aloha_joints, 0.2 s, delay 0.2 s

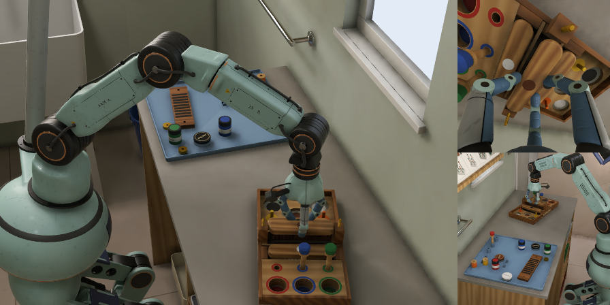R joints 37 33 73 6 65 -111, 455 -355 78, -1 -2 -100, 32 95 -2, 38, tips 0 -32 147, 20 15 145, -19 15 145. Torso joints 164. Base. Camera -55 -1416 1189, 24 75 -61, 95 -30 0
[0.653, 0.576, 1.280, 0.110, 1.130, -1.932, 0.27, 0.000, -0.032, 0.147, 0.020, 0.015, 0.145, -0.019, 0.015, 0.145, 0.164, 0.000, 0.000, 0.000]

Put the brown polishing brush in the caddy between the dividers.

[0.652, 0.586, 1.295, 0.111, 1.106, -1.934, 0.16, 0.000, -0.021, 0.143, 0.016, 0.009, 0.143, -0.015, 0.008, 0.143, 0.164, 0.000, 0.000, 0.000]
